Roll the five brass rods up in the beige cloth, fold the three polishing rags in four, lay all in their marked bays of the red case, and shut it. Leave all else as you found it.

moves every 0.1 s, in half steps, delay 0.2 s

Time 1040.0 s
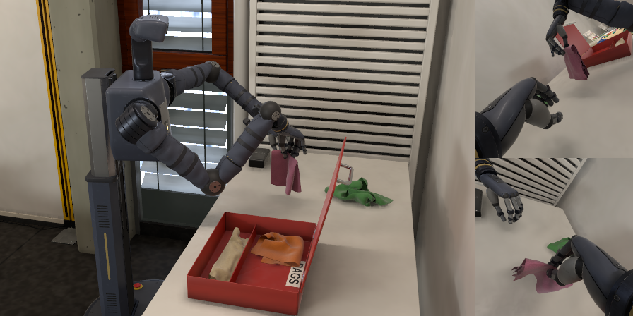C522 R546686719500600508582495557001t513532625i519547624m505549626r488547622l472588609e478697681 L543709774513583445458555572021t515472625i521436626m504435626r487436621l472433610e471641850

hold
hold
hold
hold
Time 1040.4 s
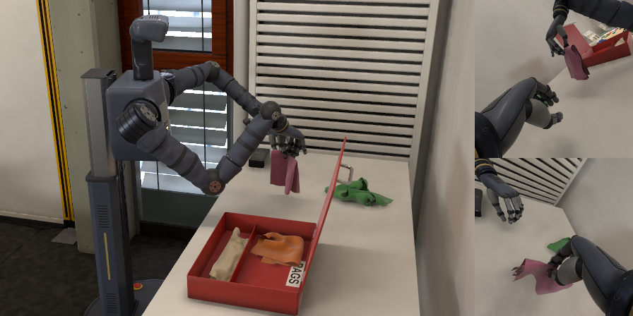C522 R546686719500600508582495557001t513532625i519547624m505549626r488547622l472588609e478697681 L543709774513583445458555572021t515472625i521436626m504435626r487436621l472433610e471641850

hold
hold
hold
hold
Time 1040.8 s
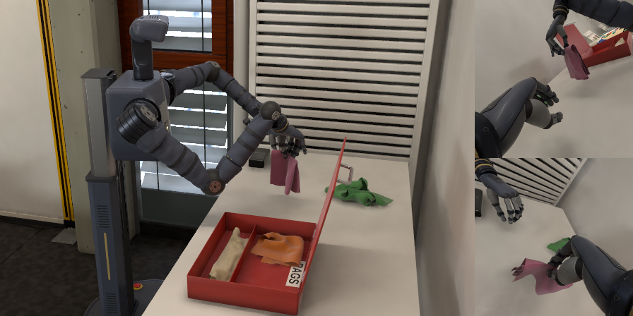C522 R546686719500600508582495557001t513532625i519547624m505549626r488547622l472588609e478697681 L543709774513583445458555572021t515472625i521436626m504435626r487436621l472433610e471641850

hold
hold
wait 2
R496496484503502498500
R492492466506502494500
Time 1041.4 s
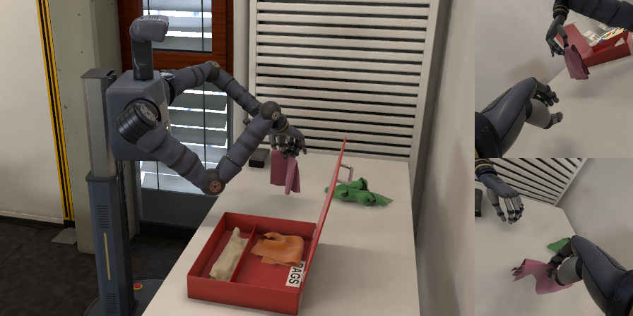C522 R546686719500600508582495557001t513532625i519547624m505549626r488547622l472588609e478697681 L543709774513583445458555572021t515472625i521436626m504435626r487436621l472433610e471641850

R486490448506504490500e487518461
R484488436507506489500e485520449
R483486429507506489500e482520448
R483486429507504489500e480520449
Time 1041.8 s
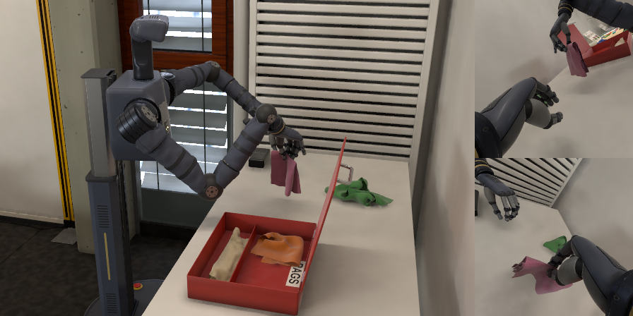C522 R544684710506599512583488555001t513532625i519547624m505549626r488547622l472588609e476699677 L543709774513582445458555572021t515472625i521436626m504435626r487436621l472433610e471641850

R482488432509504488500e477520448
R482490432509506488500e474518446
R481492430507506489500e470516443
R483492429507506489500e467514443
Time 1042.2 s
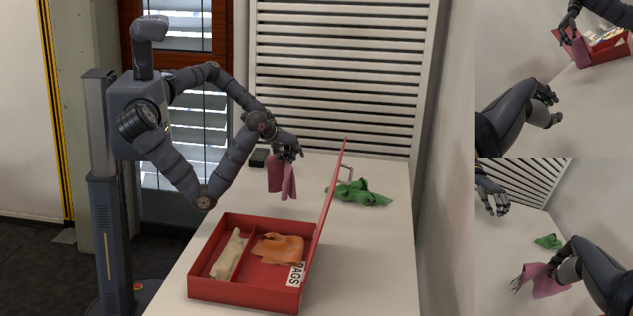C522 R540681695516597518583477551001t513532625i519547624m505549626r488547622l472588609e471704665 L543709774513582445458555572021t515472625i521436626m504435626r487436621l472433610e471641850

R481494430506506490500e467514450
R481496430505506493500e467512450
R482498432502508496500e471508454
R482498432502510499500e476504463
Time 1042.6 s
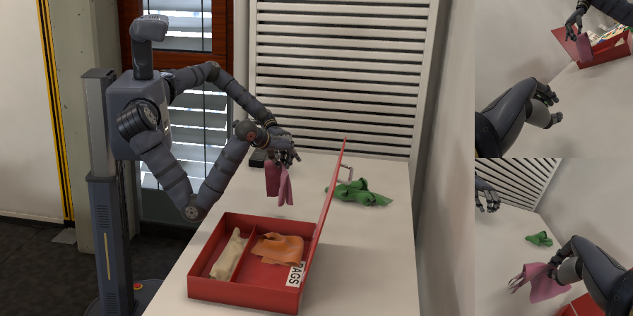C522 R536679680525594522583468545001t513533625i519547624m505549626r488547622l472588609e464707653 L543709774513583445458555572021t515472625i521436626m504435626r487436621l472433610e471641850

R480498433500512500500
R482498432500512500500
R482498432500512500500
R482498432498512501500
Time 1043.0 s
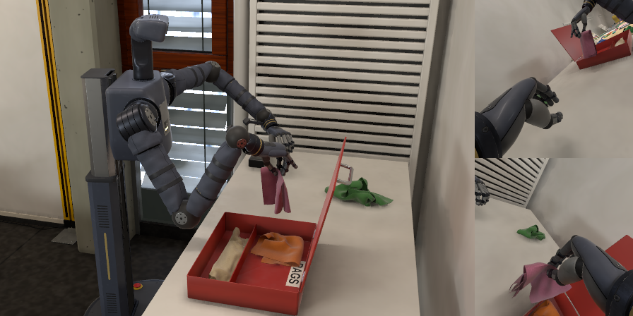C522 R532679665528594521586466538001t513533625i519547624m505549626r488547622l472588609e458709645 L543709774513583445458555572021t515472625i521436626m504435626r487436621l472433610e471641850

R482498432498512501500
R482498432500510500500
R480498433500510500500
R482498432500512500500
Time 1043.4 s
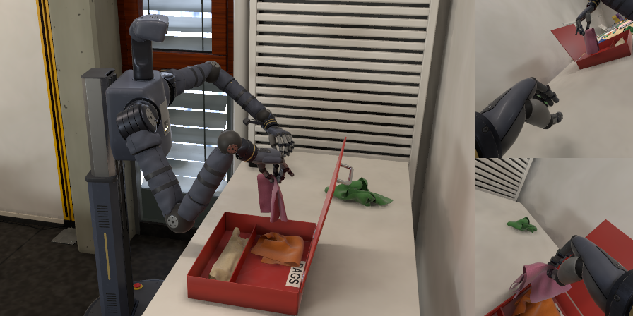C522 R528678650530594518589466530001t513533625i519547624m505549626r488547622l472588609e454709638 L543709774513583445458555572021t515472625i521436626m504435626r487436621l472433610e471641850

R482500432500512500500
R482500432500512500500
R482498432498512501500
R482500432498512501500
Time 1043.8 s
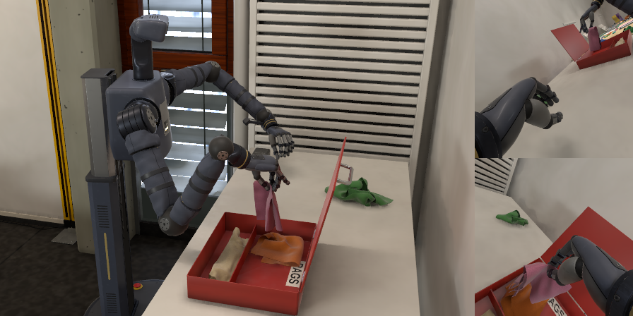C522 R524678634531594516591466522001t512533625i519547624m505549626r488547622l472588609e449708633 L543709774513583445458555572021t515472625i521436626m504435626r487436621l472433610e471641850

R481500430499512503500
R481500430499514503500
R480500424499516503500
R476500417499516505500
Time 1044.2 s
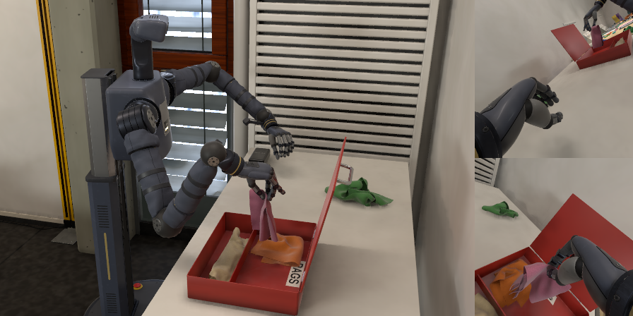C522 R520678619532594512593467514001t512533625i519547624m505550626r488547622l472588609e445707628 L543709774513583445458555572021t515472625i521436626m504435626r487436621l472433610e471641850

R475500413497518506500
R475502413497518506500
R476504417499518505500
R477504423498518504500
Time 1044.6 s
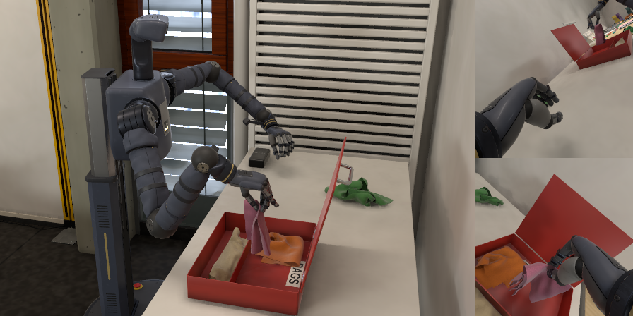C522 R515678600529595507595470502001t512533625i519547624m505550626r488547622l472588609e442704622 L543709774513583445458555572021t515472625i521436626m504435626r487436621l472433610e471641850

R478504434496516505500
R482506448497516506500
R487508466499518505500
R492514482500518507500
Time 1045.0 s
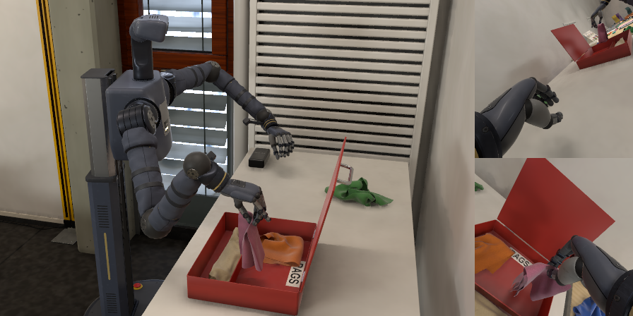C522 R510680584526596502596474490001t512533625i519547624m505550626r488547622l472588609e438701616 L543709774513583445458555572021t515472625i521436626m504435626r487436621l472433610e471641850

R496536493500514512500
R498558501502512515500
R498560504502510512500e491522524
R498548501502508508500
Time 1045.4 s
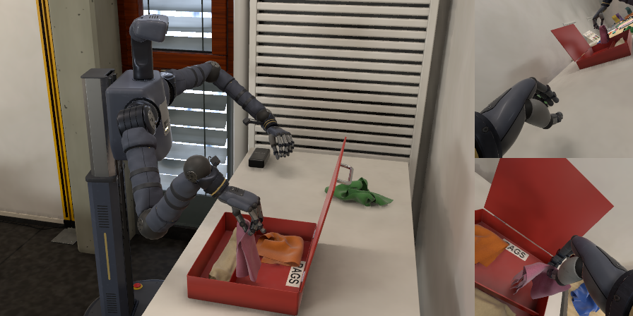C522 R508686580519598500596481479001t512533625i519547624m505550626r488547622l472588609e436701616 L543709774513583445458555572021t515472625i521436626m504435626r487436621l472433610e471641850

R500526500500504504500
hold
R498500501
hold
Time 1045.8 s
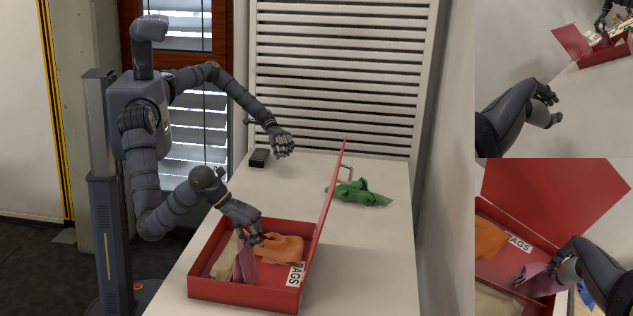C522 R508694580514599500596487474001t512533625i519547624m505550626r488547622l472588609e434705620 L543709774513583445458555572021t515472625i521436626m504435626r487436621l472433610e471641850

hold
hold
hold
hold
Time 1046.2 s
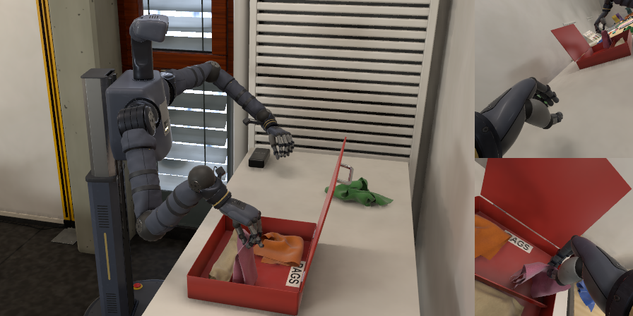C522 R507694580514599500596487474001t512533625i519547624m505550626r488547622l472588609e434705620 L543709774513583445458555572021t515472625i521436626m504435626r487436621l472433610e471641850

hold
hold
hold
hold
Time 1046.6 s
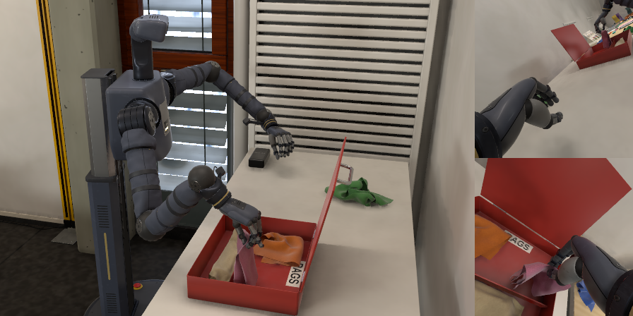C522 R507694581514599500596487474001t512533625i519547624m505550626r488547622l472588609e434705620 L543709774513583445458555572021t515472625i521436626m504435626r487436621l472433610e471641850

hold
hold
hold
hold
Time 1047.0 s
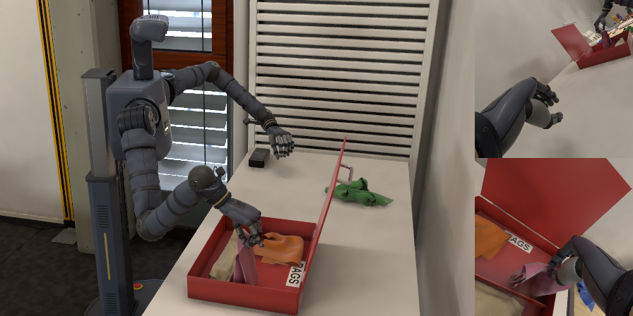C522 R507694581514599500596487474001t512533625i519547624m505550626r488547622l472588609e434705620 L543709774513583445458555572021t515472625i521436626m504435626r487436621l472433610e471641850

hold
hold
R500506500
R500514500501500502500
R502522499
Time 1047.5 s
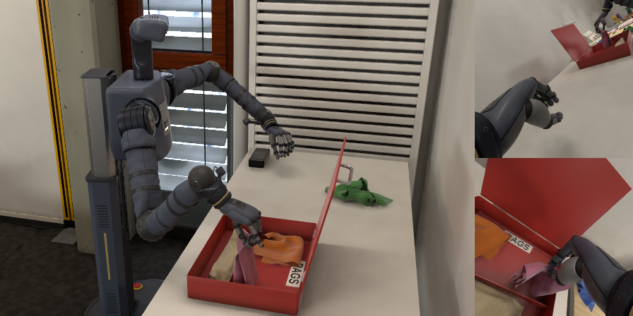C522 R507694580514599500596487474001t512533625i519547624m505550626r488547622l472588609e434705620 L543709774513583445458555572021t515472625i521436626m504435626r487436621l472433610e471641850

R502524499500500504500
R504522500500500504500
R506518499502500503500
R511516499
